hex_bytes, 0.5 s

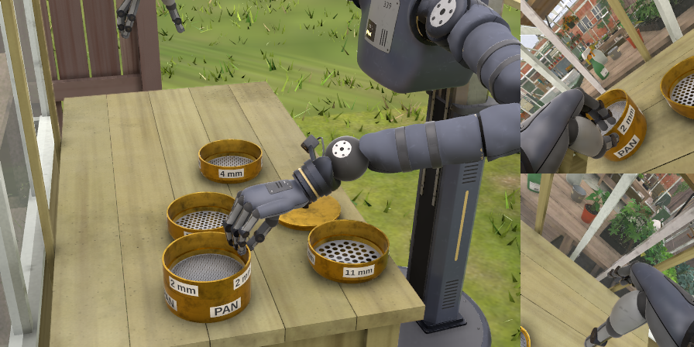R -229 397 1407, 0 100 0, -95 0 -31, 96, tips 15 -12 123, 21 106 124, 4 106 125, -13 107 122, -28 104 102. L -30 624 940, -37 92 -9, 89 38 24, 12, tips 16 -30 124, 22 -59 126, 4 -56 123, -12 -53 122, -27 -63 109. Base. Camera 708, 0 47 88, 100 0 0

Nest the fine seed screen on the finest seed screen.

800800800800800800000800800800800800800800800800800800800800800800B4183B5C881E8E3A29AFC7F780C8037FA7BF7FC8007A08087FC79B7F98007D2800800800800
